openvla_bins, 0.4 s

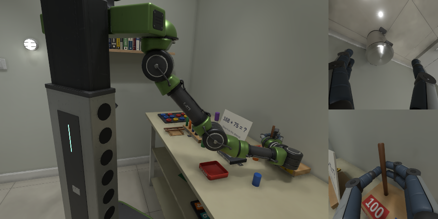R 593 143 978, 50 -24 83, 86 19 -47, 5, tips 0 -11 144, 12 11 146, -12 11 146. L -576 164 1549, -34 90 28, -66 -2 -75, 126, tips 0 75 145, 12 -74 147, -12 -74 147. Base. Camera 1292, 5 -95 -30

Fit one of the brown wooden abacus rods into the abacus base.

128 130 129 128 128 128 0 128 128 128 128 128 128 128 128 128 128 128 128 128 128 128 255 128 128 128 128 128 128 128 128 128 128 128 128
